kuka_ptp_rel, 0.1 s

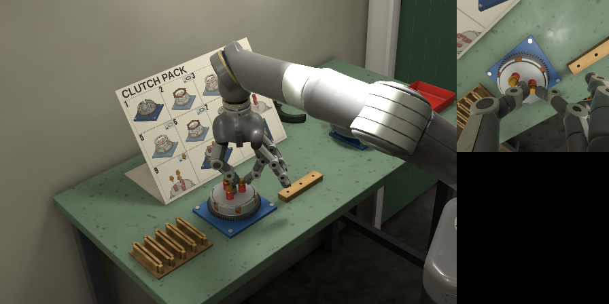R joints -61 48 -83 96 19 97 94, 596 82 98, 0 0 -100, -87 -49 0, 7, tips 0 -17 176, 30 97 176, 0 14 177, -30 99 175. Torso joints 623. Base. Camera 55 1055 897, 42 -72 -55, -88 -46 -7

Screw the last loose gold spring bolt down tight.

PTP_REL {A1 -0.01, A2 2.24, A3 -2.18, A4 0.15, A5 1.38, A6 2.68, A7 7.60}
GRIP(0.0)
